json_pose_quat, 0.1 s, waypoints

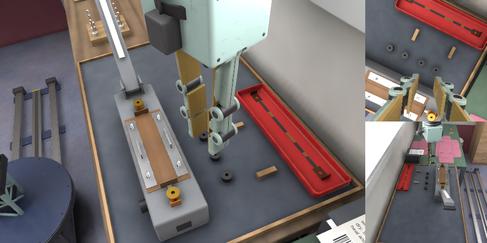R 664 -503 911, -1 1 -100, 31 -95 -1, 34. Camera 562 -781 1245, 16 67 -72, 94 -34 -11
{"arm": {"position": [0.664, -0.503, 0.911], "rotation": [0.005, -0.987, -0.158, 0.005], "gripper": 0.034}}

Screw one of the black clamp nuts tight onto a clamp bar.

{"arm": {"position": [0.678, -0.517, 0.904], "rotation": [0.002, -1.000, 0.015, 0.001]}}
